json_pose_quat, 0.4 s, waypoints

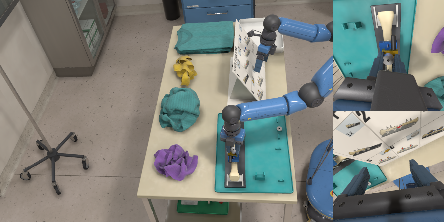R 525 27 218, 18 14 -97, -12 -98 -16, 94. L 542 493 131, 1 0 -100, 100 0 1, 26. Base. Camera 216 1498 1504, 36 -60 -71, -92 -36 -17
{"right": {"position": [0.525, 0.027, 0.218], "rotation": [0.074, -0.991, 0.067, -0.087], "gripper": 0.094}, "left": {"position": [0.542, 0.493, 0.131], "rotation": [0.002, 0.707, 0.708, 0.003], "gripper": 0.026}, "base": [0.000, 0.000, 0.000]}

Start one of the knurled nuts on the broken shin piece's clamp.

{"right": {"position": [0.526, 0.027, 0.218]}, "left": {"position": [0.542, 0.493, 0.129], "rotation": [0.001, 0.935, 0.353, 0.002], "gripper": 0.000}}
